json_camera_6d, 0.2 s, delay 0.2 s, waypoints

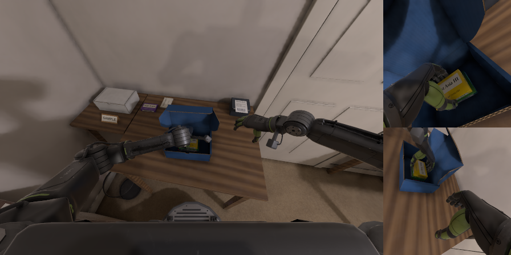R 251 31 600, 2 50 87, -71 -61 36, 83, tips 15 -2 124, 21 96 125, 4 96 125, -13 96 121, -28 97 106. L -16 73 698, -1 61 79, -9 79 -61, 64, tips 16 -6 124, 21 -85 125, 4 -86 125, -12 -86 122, -28 -82 109. Base. Head 0 52. Camera 1413, 0 -61 -79
{"right": {"position": [0.251, 0.031, 0.600], "rotation": [-0.705, 0.619, -0.345, -0.709, -0.605, 0.362], "gripper": 0.083, "thumb": [0.015, -0.002, 0.124], "index": [0.021, 0.096, 0.125], "middle": [0.004, 0.096, 0.125], "ring": [-0.013, 0.096, 0.121], "little": [-0.028, 0.097, 0.106]}, "left": {"position": [-0.016, 0.073, 0.698], "rotation": [0.996, 0.078, -0.047, -0.091, 0.790, -0.606], "gripper": 0.064, "thumb": [0.016, -0.006, 0.124], "index": [0.021, -0.085, 0.125], "middle": [0.004, -0.086, 0.125], "ring": [-0.012, -0.086, 0.122], "little": [-0.028, -0.082, 0.109]}, "base": [0.000, 0.000, 0.000], "head": [-0.001, 0.909]}

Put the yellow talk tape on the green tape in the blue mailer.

{"right": {"position": [0.251, 0.030, 0.601], "rotation": [-0.707, 0.618, -0.344, -0.707, -0.605, 0.366], "gripper": 0.083, "thumb": [0.015, -0.002, 0.124], "index": [0.021, 0.096, 0.125], "middle": [0.004, 0.096, 0.125], "ring": [-0.013, 0.096, 0.121], "little": [-0.028, 0.097, 0.106]}, "left": {"position": [-0.017, 0.077, 0.701], "rotation": [0.996, 0.080, -0.045, -0.090, 0.791, -0.605], "gripper": 0.076, "thumb": [0.016, 0.000, 0.124], "index": [0.021, -0.093, 0.125], "middle": [0.004, -0.093, 0.125], "ring": [-0.012, -0.093, 0.122], "little": [-0.028, -0.092, 0.108]}, "base": [0.000, 0.000, 0.000], "head": [0.005, 0.907]}
